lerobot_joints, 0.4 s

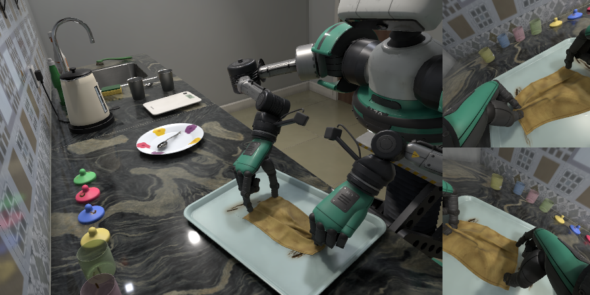R joints 90 44 -82 125 50 -68 77, 476 1 28, -2 25 -97, 97 23 4, 42, tips 15 8 125, 15 85 126, 7 44 75, -10 40 66, -21 39 60. L joints 56 70 -50 142 45 -79 84, 439 164 18, 5 -24 -97, -98 -22 1, 0, tips 16 -38 125, 16 -53 126, 6 -45 63, -10 -42 56, -22 -41 51. Torso joints 181. Camera 771 584 521, -30 -83 -47, -91 40 -13
{"right_j1.pos": 89.9, "right_j2.pos": 43.8, "right_j3.pos": -82.3, "right_j4.pos": 124.5, "right_j5.pos": 49.8, "right_j6.pos": -68.3, "right_j7.pos": 76.6, "right_grip.pos": 43, "right_thumb_x.pos": 15.1, "right_thumb_y.pos": 7.9, "right_thumb_z.pos": 124.6, "right_index_x.pos": 14.7, "right_index_y.pos": 85.0, "right_index_z.pos": 125.6, "right_middle_x.pos": 6.6, "right_middle_y.pos": 43.8, "right_middle_z.pos": 74.6, "right_ring_x.pos": -10.3, "right_ring_y.pos": 40.2, "right_ring_z.pos": 66.3, "right_little_x.pos": -21.3, "right_little_y.pos": 39.2, "right_little_z.pos": 59.8, "left_j1.pos": 56.4, "left_j2.pos": 70.2, "left_j3.pos": -49.9, "left_j4.pos": 142.4, "left_j5.pos": 44.9, "left_j6.pos": -79.2, "left_j7.pos": 84.1, "left_grip.pos": 0, "left_thumb_x.pos": 15.8, "left_thumb_y.pos": -38.4, "left_thumb_z.pos": 125.4, "left_index_x.pos": 16.4, "left_index_y.pos": -52.5, "left_index_z.pos": 125.8, "left_middle_x.pos": 6.4, "left_middle_y.pos": -44.7, "left_middle_z.pos": 62.7, "left_ring_x.pos": -10.4, "left_ring_y.pos": -42.5, "left_ring_z.pos": 56.0, "left_little_x.pos": -21.7, "left_little_y.pos": -41.4, "left_little_z.pos": 51.2, "t1.pos": 180.7}

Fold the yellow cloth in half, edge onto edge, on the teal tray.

{"right_j1.pos": 90.2, "right_j2.pos": 43.6, "right_j3.pos": -82.0, "right_j4.pos": 124.6, "right_j5.pos": 50.8, "right_j6.pos": -68.9, "right_j7.pos": 76.6, "right_grip.pos": 36, "right_thumb_x.pos": 15.1, "right_thumb_y.pos": 14.9, "right_thumb_z.pos": 124.6, "right_index_x.pos": 14.7, "right_index_y.pos": 78.0, "right_index_z.pos": 125.6, "right_middle_x.pos": 6.6, "right_middle_y.pos": 43.8, "right_middle_z.pos": 74.7, "right_ring_x.pos": -10.4, "right_ring_y.pos": 40.3, "right_ring_z.pos": 66.4, "right_little_x.pos": -20.9, "right_little_y.pos": 39.2, "right_little_z.pos": 60.0, "left_j1.pos": 56.3, "left_j2.pos": 70.2, "left_j3.pos": -50.0, "left_j4.pos": 142.4, "left_j5.pos": 44.8, "left_j6.pos": -79.1, "left_j7.pos": 84.1, "left_grip.pos": 0, "left_thumb_x.pos": 15.8, "left_thumb_y.pos": -47.4, "left_thumb_z.pos": 123.4, "left_index_x.pos": 17.4, "left_index_y.pos": -45.5, "left_index_z.pos": 123.8, "left_middle_x.pos": 6.4, "left_middle_y.pos": -44.7, "left_middle_z.pos": 64.6, "left_ring_x.pos": -10.4, "left_ring_y.pos": -42.5, "left_ring_z.pos": 57.1, "left_little_x.pos": -21.7, "left_little_y.pos": -41.4, "left_little_z.pos": 52.2, "t1.pos": 180.8}
